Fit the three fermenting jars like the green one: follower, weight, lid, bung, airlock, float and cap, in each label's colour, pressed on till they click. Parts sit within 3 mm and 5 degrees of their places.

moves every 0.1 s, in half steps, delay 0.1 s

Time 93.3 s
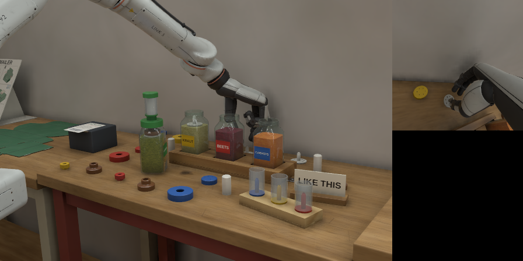C515 R533595562506600503594493533022t521545677i534588678m509589678r486557594l469556585e430482486

R497530497
R497532497
R497520499
R497508499
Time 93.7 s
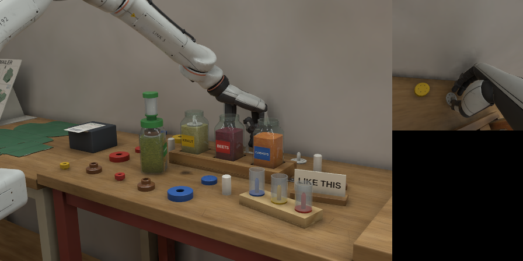C515 R533601562507600502594493534022t521545677i534588678m509589678r486557594l469556585e431484487

R497500499
hold
Rt500503500i500496500m500496500
Rt500506500i500494500m500494500
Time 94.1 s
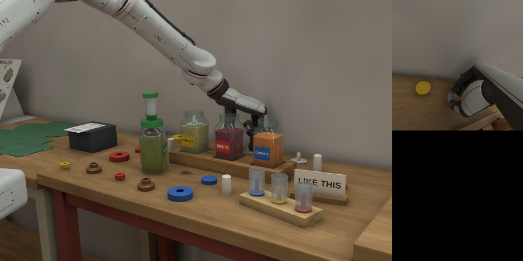C515 R532602562507600502594493534022t521545677i534588678m509589678r486557594l469556585e431485488

Ri500494500
Rt500505500i500494500m500494500
Rt500504500i500494500m500494500
Rt500504500i500494500m500494500
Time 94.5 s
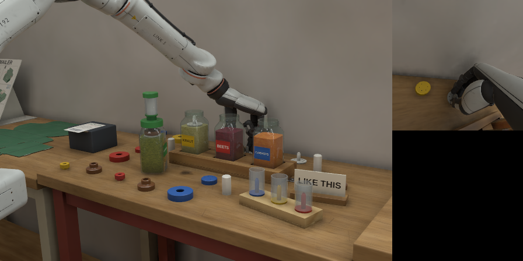C515 R532602562507600502594493534008t521551677i534580679m509581678r486557594l469556585e431485488

Rt500504500i500494499m500494499
Rt500505500m500495499
Rt500501499i499498499m500499499
Rt500502498i499498499m500499499r500500497l501500498
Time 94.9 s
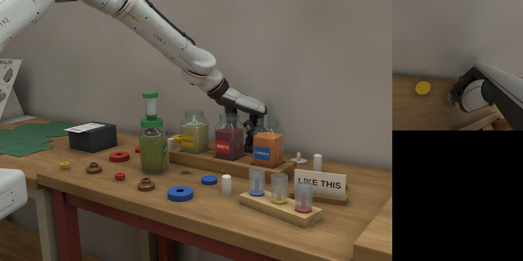C515 R532602562507600502594493534000t521555677i535575678m509575678r486557594l469556585e431485488

Rr500500496l501500496
R497490499t501504500i499497500m500498500r500500496
R499478498t501504500r500501497l500501497
R499462498500498500500
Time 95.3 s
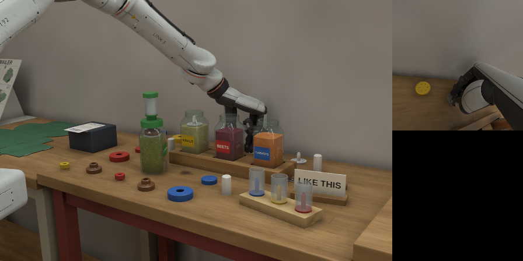C515 R532601562507600502594493534000t521554676i534575679m509575678r486557590l470556581e431485488

R499446496500494500500
R499428487500488500500r499500498
R501414476500484500500
R504414466500480500500
